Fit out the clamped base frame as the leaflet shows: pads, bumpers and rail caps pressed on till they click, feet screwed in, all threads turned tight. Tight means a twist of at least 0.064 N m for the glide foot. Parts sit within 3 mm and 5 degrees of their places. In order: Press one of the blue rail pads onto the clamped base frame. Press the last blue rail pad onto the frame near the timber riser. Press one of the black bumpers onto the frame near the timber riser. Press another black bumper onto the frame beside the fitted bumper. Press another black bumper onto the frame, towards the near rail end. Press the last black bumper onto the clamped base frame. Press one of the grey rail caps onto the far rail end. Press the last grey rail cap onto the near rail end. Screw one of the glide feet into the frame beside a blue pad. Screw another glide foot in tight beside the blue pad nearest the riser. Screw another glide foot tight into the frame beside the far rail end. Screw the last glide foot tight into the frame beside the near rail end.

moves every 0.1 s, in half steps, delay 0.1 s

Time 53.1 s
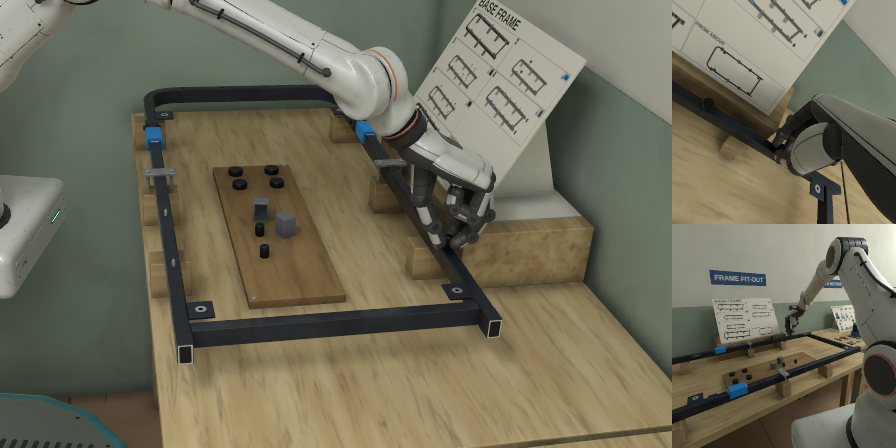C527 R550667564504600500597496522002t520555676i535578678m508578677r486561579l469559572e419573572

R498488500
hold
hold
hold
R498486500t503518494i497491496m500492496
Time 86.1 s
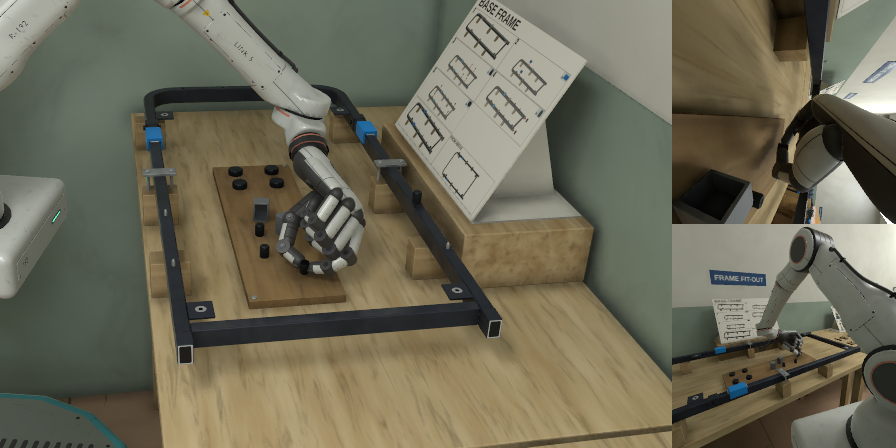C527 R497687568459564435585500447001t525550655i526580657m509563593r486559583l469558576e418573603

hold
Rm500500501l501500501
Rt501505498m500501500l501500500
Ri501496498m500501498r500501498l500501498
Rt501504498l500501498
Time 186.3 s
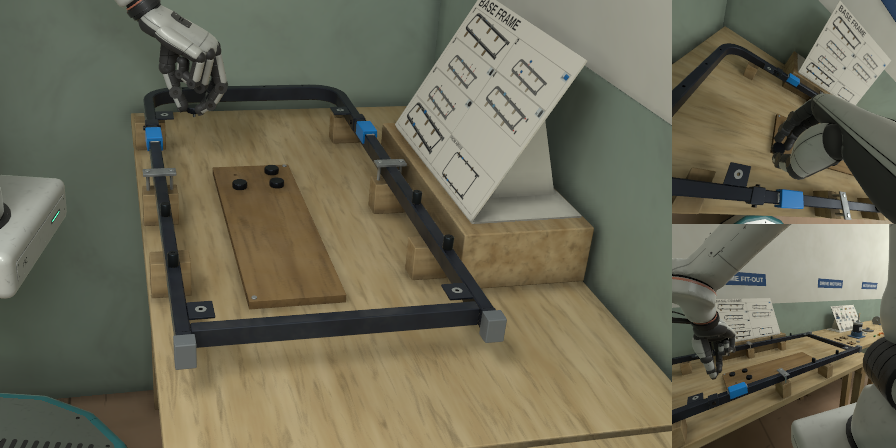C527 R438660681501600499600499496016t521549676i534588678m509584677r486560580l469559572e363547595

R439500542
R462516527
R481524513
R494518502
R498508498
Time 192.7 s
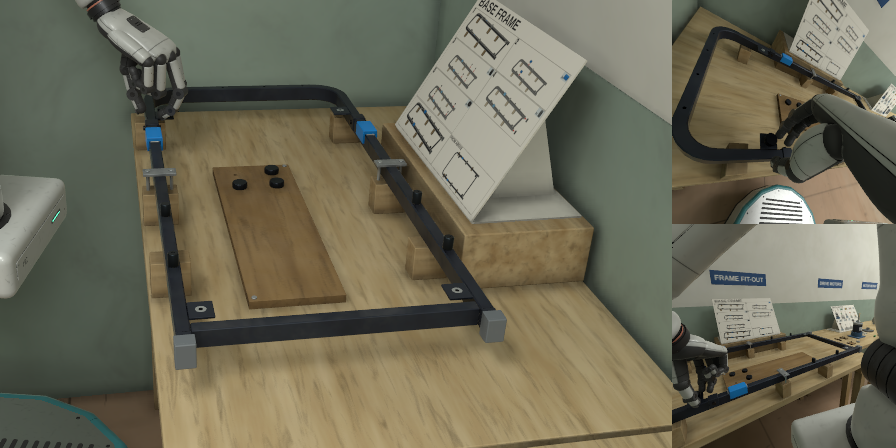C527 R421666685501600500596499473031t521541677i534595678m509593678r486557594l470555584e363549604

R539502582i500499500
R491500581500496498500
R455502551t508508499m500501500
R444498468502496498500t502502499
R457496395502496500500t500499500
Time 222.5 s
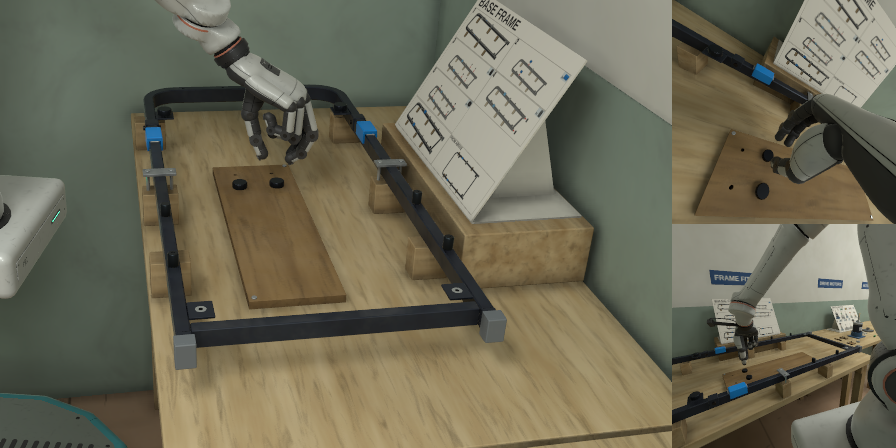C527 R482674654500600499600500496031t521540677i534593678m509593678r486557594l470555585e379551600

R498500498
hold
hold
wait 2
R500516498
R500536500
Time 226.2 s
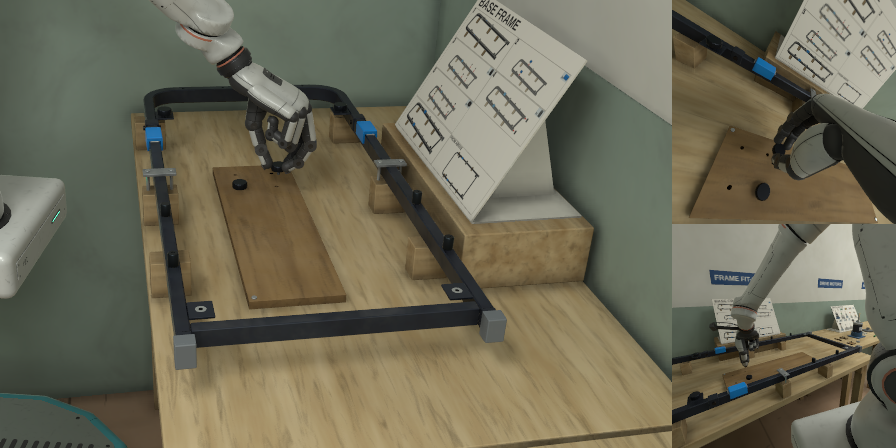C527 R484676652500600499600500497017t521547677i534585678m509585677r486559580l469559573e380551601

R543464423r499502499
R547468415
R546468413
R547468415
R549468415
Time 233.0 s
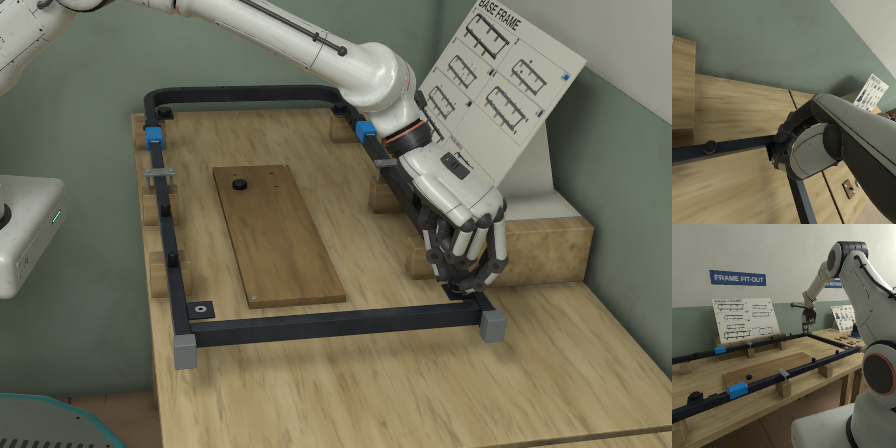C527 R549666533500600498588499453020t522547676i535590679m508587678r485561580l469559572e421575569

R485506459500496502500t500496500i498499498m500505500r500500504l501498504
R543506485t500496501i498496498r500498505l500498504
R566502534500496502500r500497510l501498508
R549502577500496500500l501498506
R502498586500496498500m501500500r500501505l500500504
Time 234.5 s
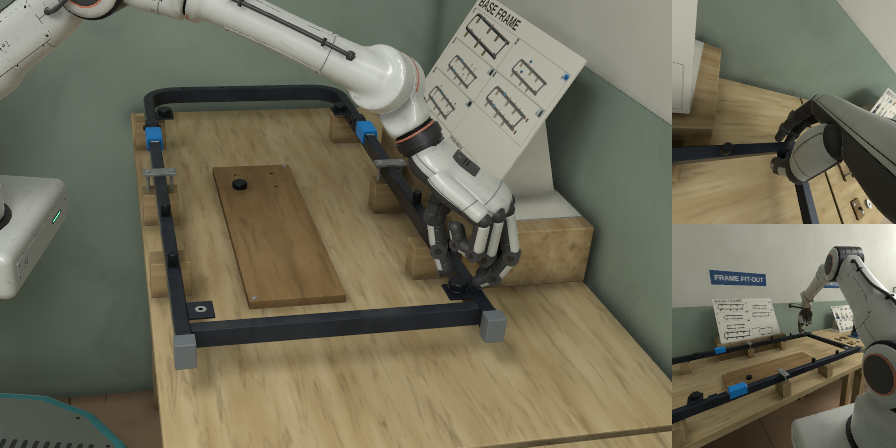C527 R552667541499600498593500464030t521540676i534591678m509592678r486557594l470556584e423577570

R447496397500496500500
R492502404m498488496
R542506463502498504500i497490498
R559504540500496502500
R537502584498496500500m500501501
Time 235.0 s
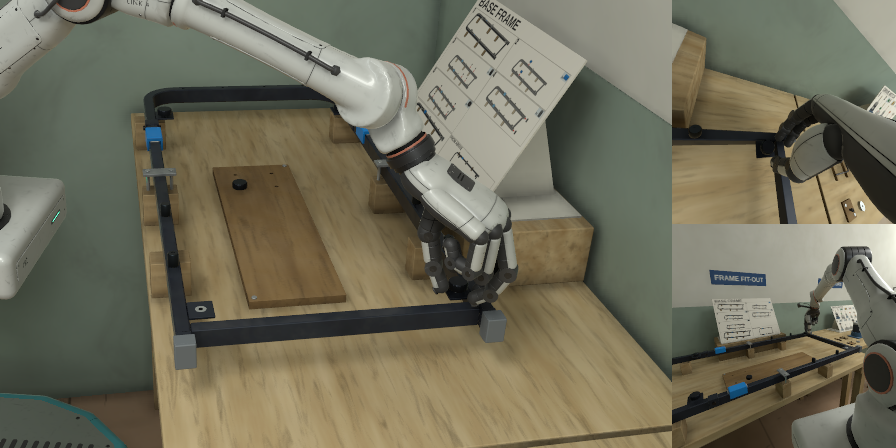C527 R552667528499600499595501468029t522541677i534592678m509591677r486557594l470556584e421577564

R492498587500496498500t504502500
R453500553t507508499
R439496462500498498500t501502500
R455496395500496500500m500499499
R500504402502496502500t499500500m498488496
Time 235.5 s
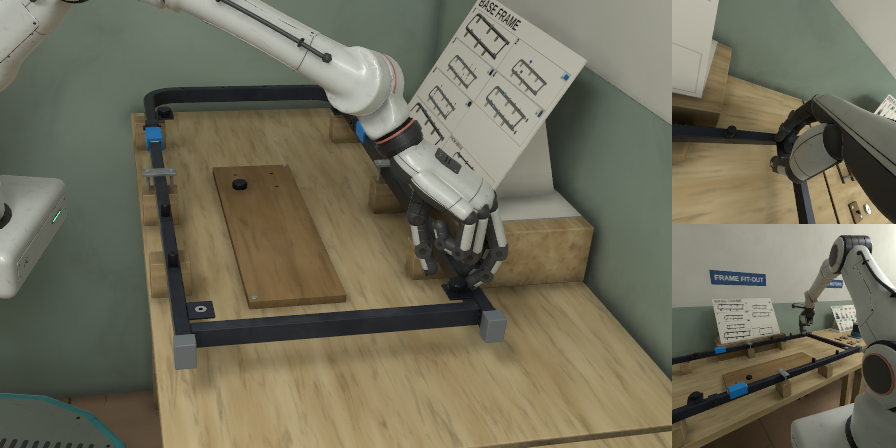C527 R547666536501600497596499472036t522541677i534594678m511603681r486557594l470556584e418572569

R542508465502498504500m499494498
R557504542500496502500m500499500
R534498588
R485498585498498498500m500501500
R449500549498496498500t508508499
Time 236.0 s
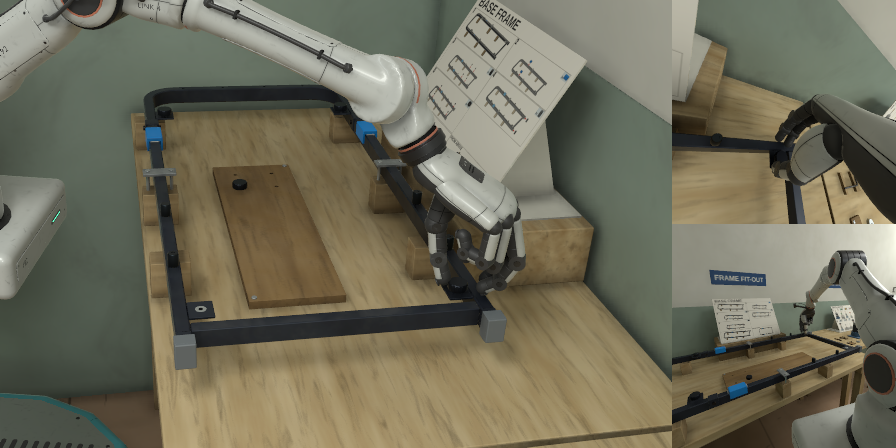C527 R554667538499600499597501476033t519538677i534592678m509592678r486557594l470556584e424579566

R441498458500496500500t502502500
R463496390502496500500
R506502399502498502500t499500500m498488497
R544506465502498502500
R553504547500496502500m500499500
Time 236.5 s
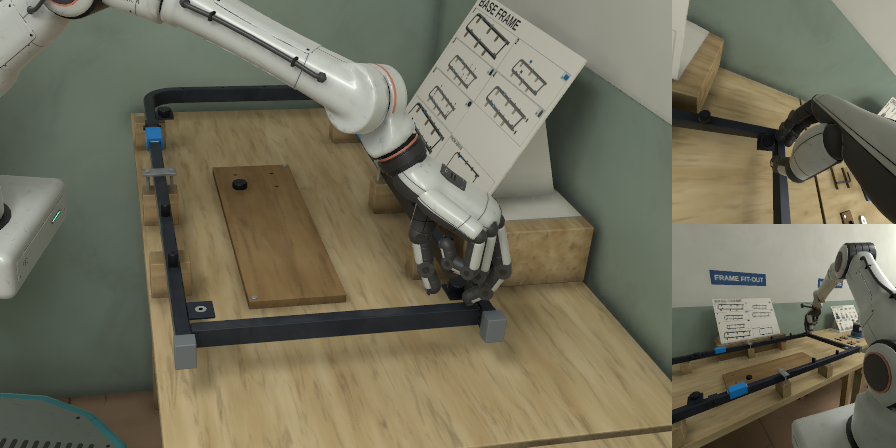C527 R549667527500600499598500480029t522541677i534593678m509592678r486557594l470556584e419575563

R528500588498496500500
R479498584500496498500t504502500
R447500544t507508499
R445496456500498500500t501502500
R469496392500496500500
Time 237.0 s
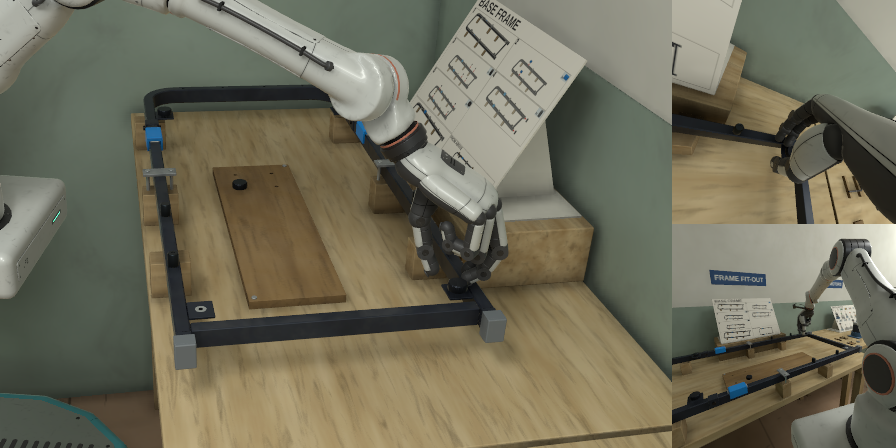C527 R548667541500600498599500484032t522541677i534592678m510597679r486557594l470556584e419574568

R512502405502496502500t499499500m498488497
R546506467m499494498
R549506549500498502500m500499500
R522500591498496500500m500501500
R475496582498496498500t504503500
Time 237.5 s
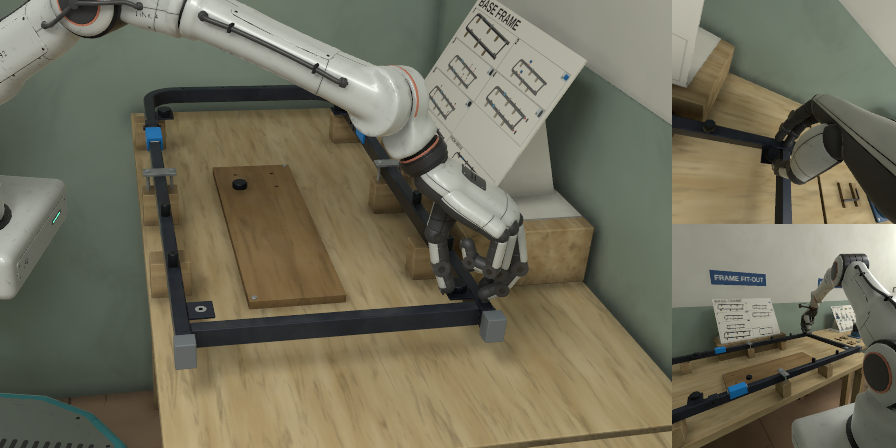C527 R554667533499600499599501488036t515535677i534592678m509591678r486557594l470556584e424581563

R445498542498496498500t506508499
R447496451500496500500t501502500
R477498387502496500500
R518504401500498502500m497490497
R548512473502498504500
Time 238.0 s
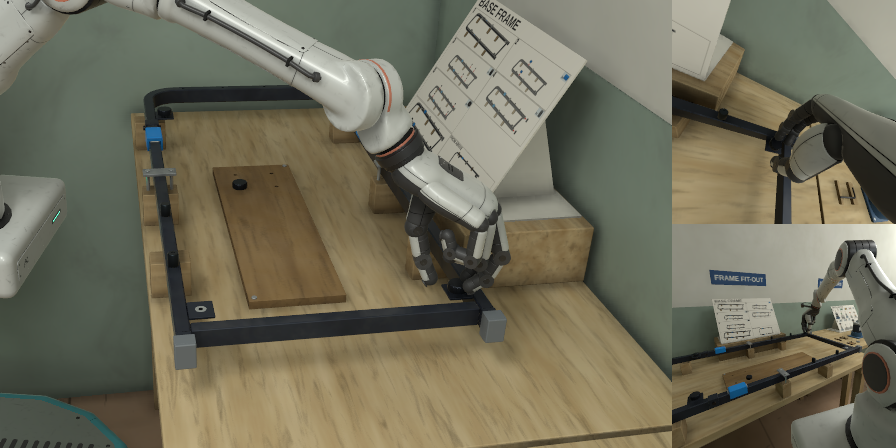C527 R547665528501600498600499492031t522541677i534593678m509594678r486557594l470556584e418574563

R550508555500496502500m500499500
R516498591498496500500
R469496582
R445498548500498498500t510507499i500501500
R469498484
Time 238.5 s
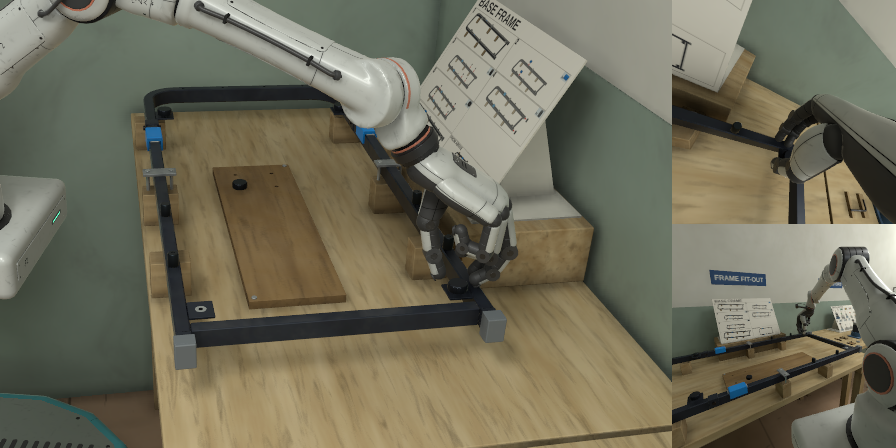C527 R550667541499600498600501495030t521540677i533591678m509592678r486557594l470556584e422577566

R506500443t500501500
R517502447t499499500
R502502474
hold
R498498500
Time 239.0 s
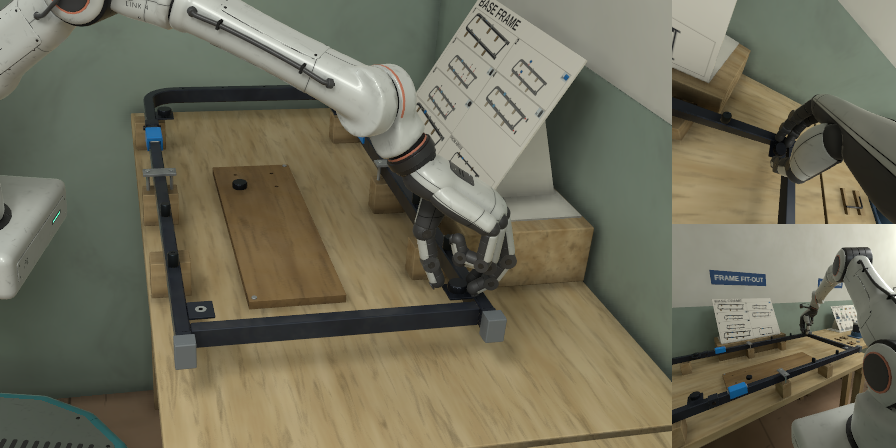C527 R550667534499600499600501496030t522541676i533592678m509592678r486557594l470556584e421578563

Rt500502500i500498500m500497500
Rt500504500i500496500m500495500
Rm500495500
Rt500504500i500496500m500499500
Rt500503500i500496500
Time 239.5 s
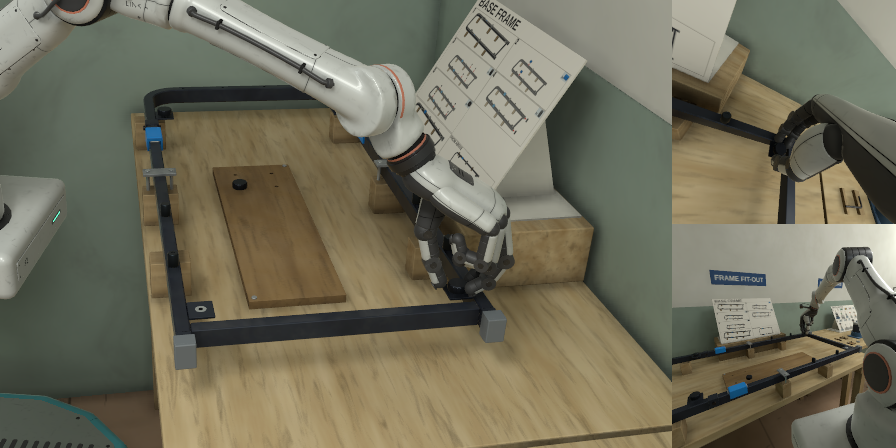C527 R550667534499600499600500496023t522544676i533589678m509589678r486557594l470556584e421578563

Rt500503500i500501500m500501499
Rt499503500i500501500
Rt499504500
hold
Rt501508498i499495499m500495499r500501498l500500499
Rt502519494i498489497m499490497r500500496l500500496
Rt503527489i498485495m499486494r500500496l501501496
R498498500500502500500r500500496l501501496
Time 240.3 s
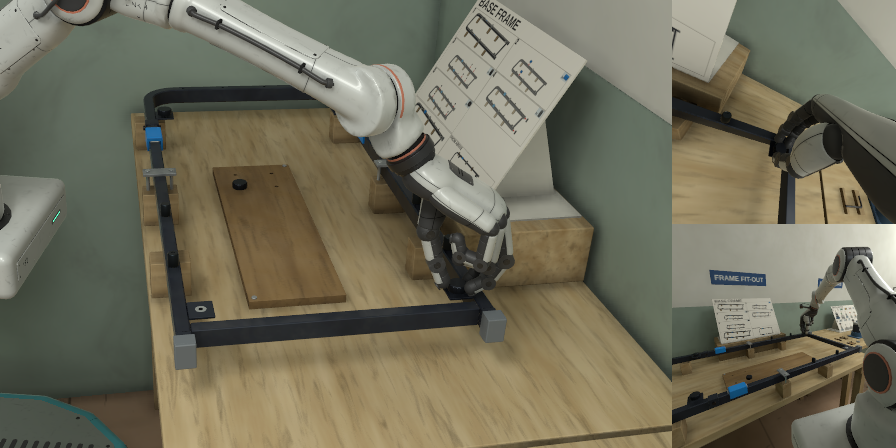C527 R550667534499600499600501496017t521550676i533587678m509588678r486557592l469556583e421578563

R498498500500520500500t503528489i498485495m500487494r500500496l501501497
R498496500500538500500t503527490m500487495r500501496l501501497
R498498500498546500500r500501496l500501497
R498498500498548500500t506527490i497487496r500501496l500501497
R498498500498548500500
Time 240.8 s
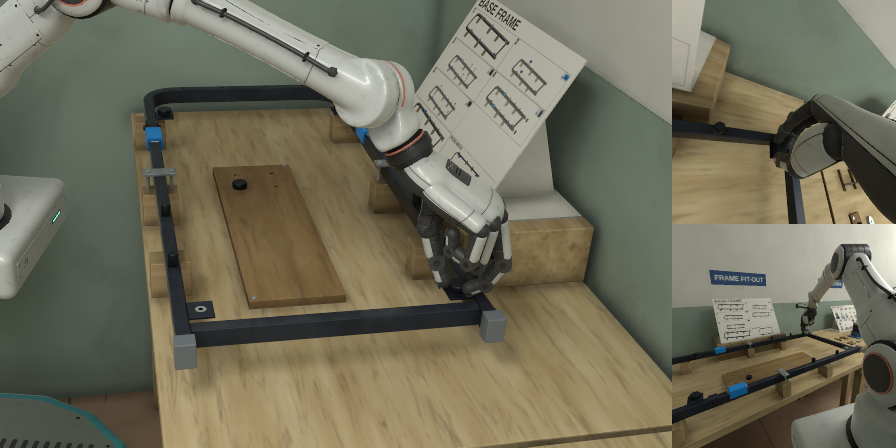C527 R550667534499600499596501473015t518551676i534585677m509588677r486558586l470558577e421576567

R498498498498552500500t509527490m499485494r500501496l500501497
R498498496498558500500
R496496496498554500500t514527490i497490496r499501497l500501498
R496496494498532500500t517527490m498483493r499502498
hold
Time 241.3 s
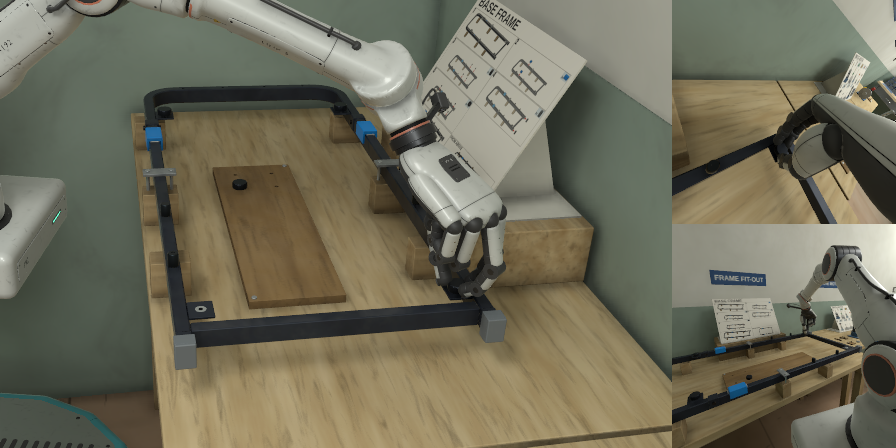C527 R551667535500600499573499431012t512552675i534582677m510590678r486559581l469559573e423577573

Rt519527491i497492497r500502499
hold
R495498492t512516495i498495498m500489496
R498498496t502503499i500499499m500498499r500499500
R498498498t500499500i500501500m500501500
Rt500499500i500501500m500501500
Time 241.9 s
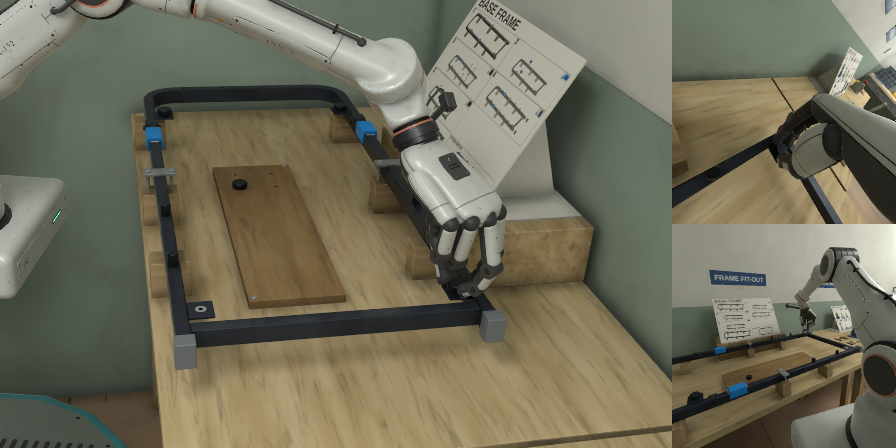C527 R551667535500600498570499429013t513552675i535583677m508590678r486560579l469560572e424578573

Rt500499500i499501500m500502500
R498500500t500499500i499502500m500503500
Rt503492500i499506500m500505500r500499502l501498503
Rt506490501i499508501m500503500r500499505l500498504
Rt507492501i499508501m500499500r500499505l501497508
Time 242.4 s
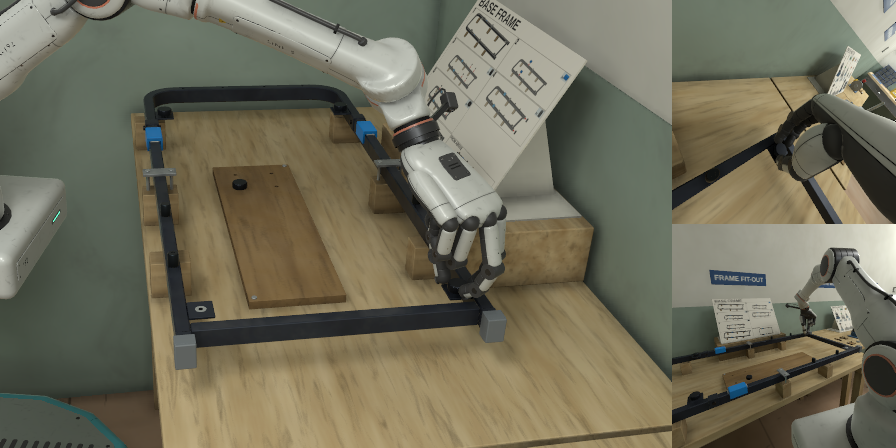C527 R551667535500600498569499428020t513548675i534586677m508593678r486560580l469560573e424578573

Rt505497501i500503501r500499509l500499505
Rl500500504
R498498502r500499506l500500502
Rl501500502
Rr500500502l501500502
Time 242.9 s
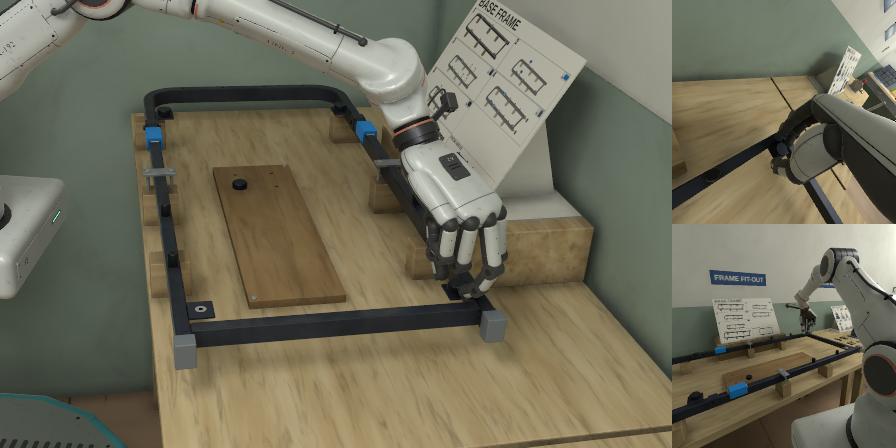C527 R551667535500600498569499428033t520539676i534594678m508593678r486557591l469557581e424578573

Rt501500500l501500502
Rl500499502
Rt501501500i500499500r500500501
R496482502
R493462509t500501500l501500501
R478452527500496500500
R461458551500494502500
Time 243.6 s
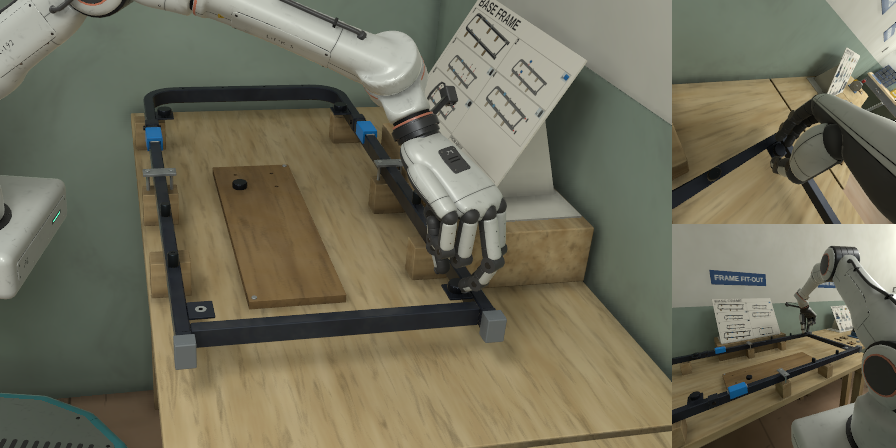C527 R550664536500600498569499428031t521540676i534593678m508593678r486557594l469556585e423577574

R446470570500492502500
R437482578500490502500
R435490582500490500500
R435490582502490502500
R435492582502488502500
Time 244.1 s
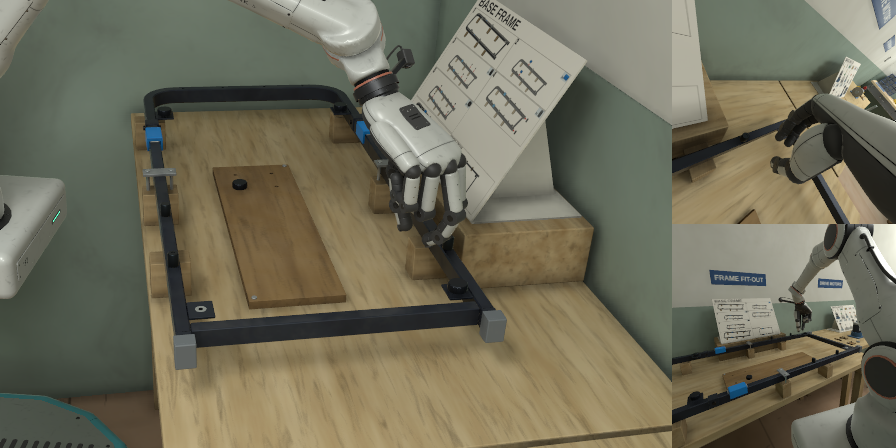C527 R537656554500600498575498434031t521540676i534593678m508593678r486557594l470556585e408563581

R433492582502488502500
R433494582500490502500
R437496582500490504500
R437500582502490504500
R435502582502490502500
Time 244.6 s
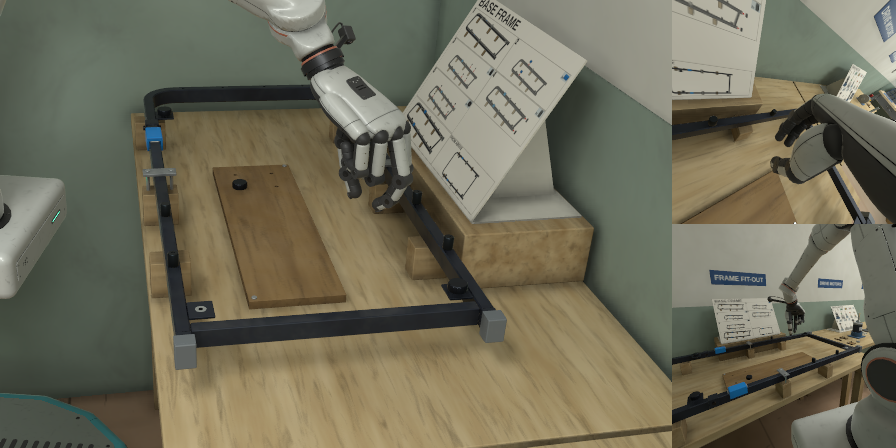C527 R519655577500600497581498442031t521540676i534593678m508593678r486557594l470556585e392554587

R435504582502488502500
R437506580502488504500
R437510580502490504500
R435512582502490502500
R435514582502490502500
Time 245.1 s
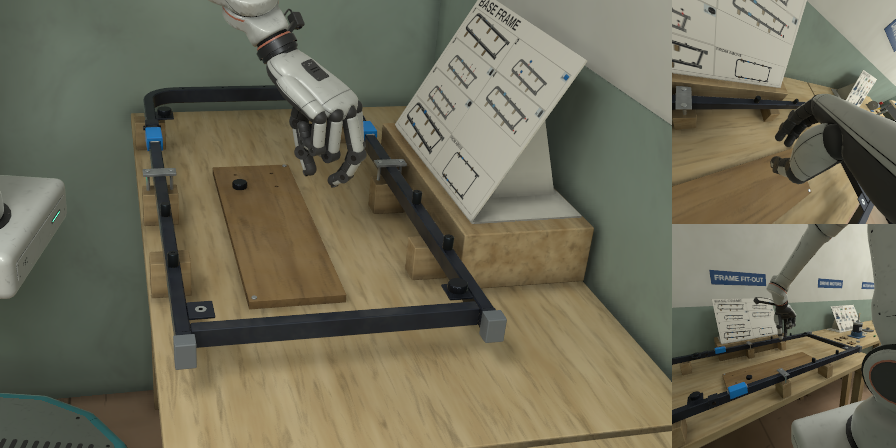C527 R502656600500600498587499450031t521540676i534593678m508593678r486557594l470556585e378549590

R437518582502490502500
R439520578502488502500
R439522578502488504500
R439522580502490504500
R439524580502490502500
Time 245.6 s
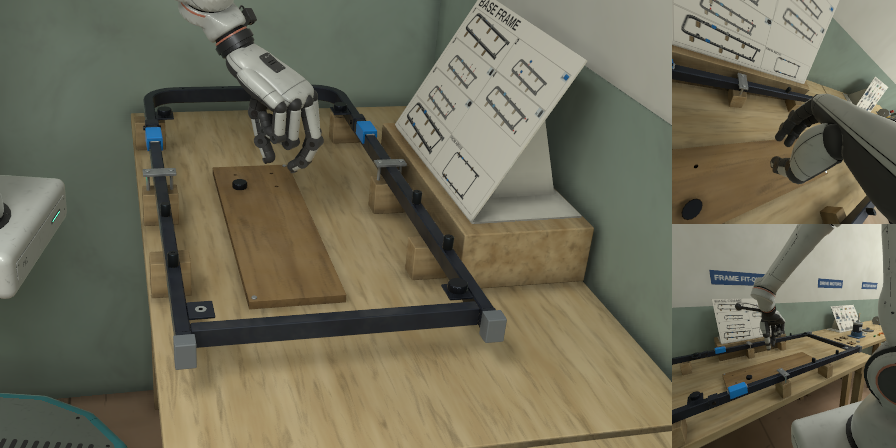C527 R485661623500600498591499459031t521540676i534593678m508593678r486557594l470556585e370548592

R437524580500490502500
R439526578500490502500
R445530572502490502500
R452536561502492504500
R469536542502494504500
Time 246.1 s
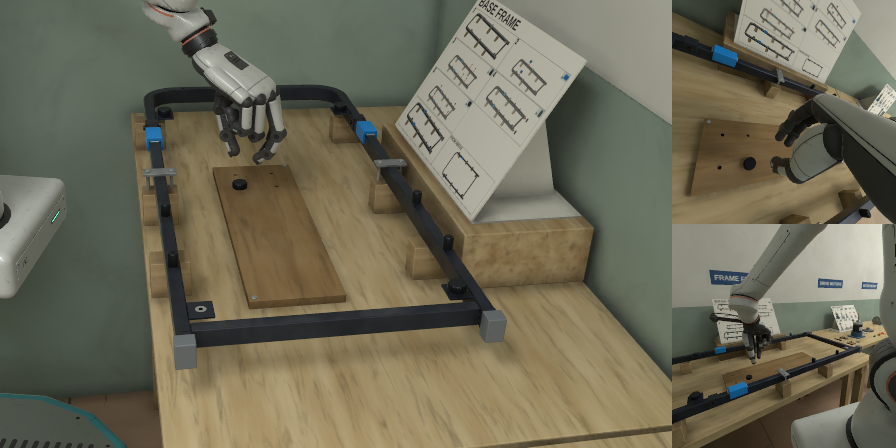C527 R468669644501600497595498468031t521540676i534593678m508593678r486557594l470556585e369548595

R485534519
R494524504
R498510500
hold
hold
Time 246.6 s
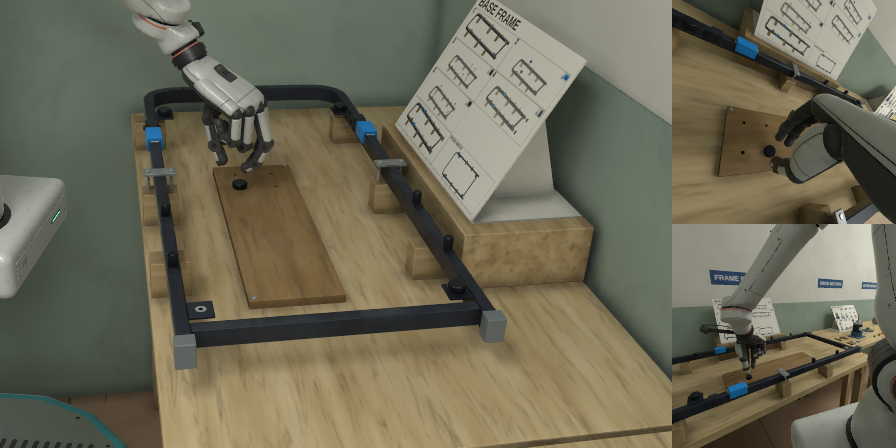C527 R464676650499600498596500470031t521540676i534593678m508593678r486557594l470556585e371549599

hold
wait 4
R500500496
R500500494
hold
hold
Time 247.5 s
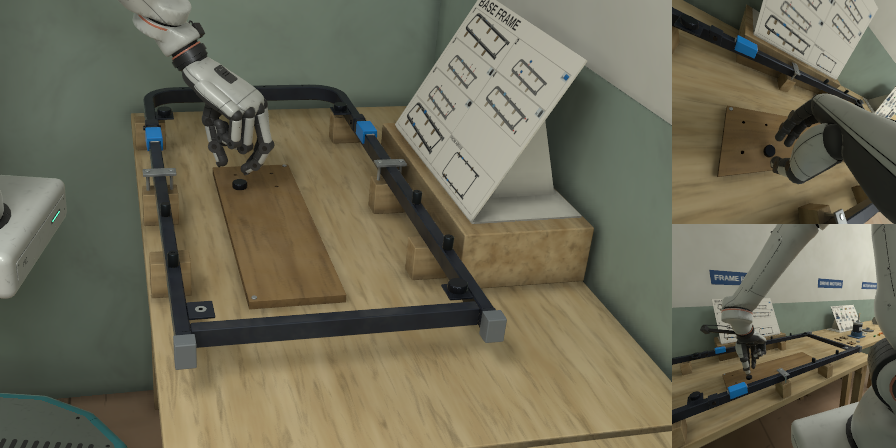C527 R464676650499600498596500470031t521540676i534593678m508593678r486557594l470556585e371549599

R504512500
R510528501502500498500
R508536501
R502536498
R498530498
